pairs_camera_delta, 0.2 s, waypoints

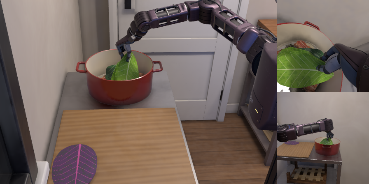R -62 -144 1356, 4 85 52, -85 -24 46, 2, tips 12 22 105, 19 37 104, 4 37 105, -8 36 47, -18 35 42. Base. Camera 763, 2 -84 -55

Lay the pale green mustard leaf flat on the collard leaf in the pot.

position x=-20 y=+13 z=+23 rotation rx=-0.5 ry=+0.6 rz=-0.8 grip=-2 thumb thumb_x=+1 thumb_y=+15 thumb_z=-4 index index_x=-1 index_y=-4 index_z=-2 middle middle_x=+0 middle_y=-5 middle_z=-3 ring ring_x=+0 ring_y=+0 ring_z=+0 little little_x=+0 little_y=+0 little_z=+0 | base forward=+0 left=+0 turn_left=+0.0
